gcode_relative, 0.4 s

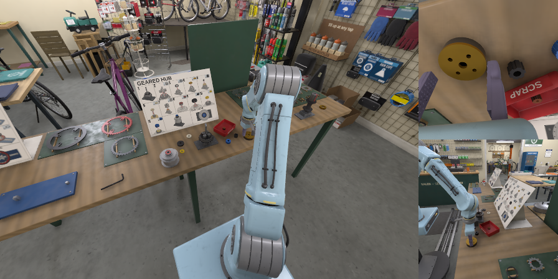R 527 -290 38, 0 1 -100, 0 100 1, 66. Camera 14 151 640, 65 -29 -71, -41 -91 0

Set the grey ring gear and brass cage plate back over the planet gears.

G91 G1 X-0.2 Y0.0 Z-13.5
